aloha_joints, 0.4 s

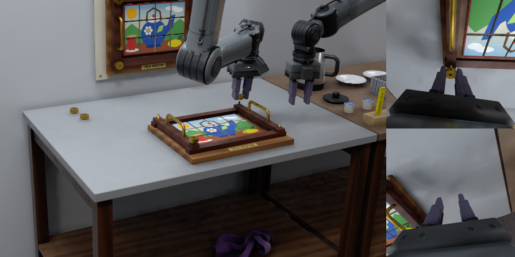R joints -38 53 -39 132 -17 -70 -65, 72 -211 72, 0 0 -100, -60 -80 0, 38. L joints 6 8 -77 101 14 -87 34, 220 -106 78, 17 -10 -98, 49 87 0, 24. Torso joints 536. Base. Camera -885 1431 707, 60 -71 -37, -76 -65 3
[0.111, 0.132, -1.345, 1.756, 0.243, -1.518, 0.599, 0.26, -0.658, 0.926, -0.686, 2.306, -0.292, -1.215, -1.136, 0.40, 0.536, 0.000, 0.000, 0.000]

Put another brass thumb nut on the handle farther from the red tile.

[0.102, 0.131, -1.341, 1.727, 0.241, -1.485, 0.596, 0.00, -0.659, 0.925, -0.685, 2.306, -0.293, -1.214, -1.136, 0.40, 0.536, 0.000, 0.000, 0.000]
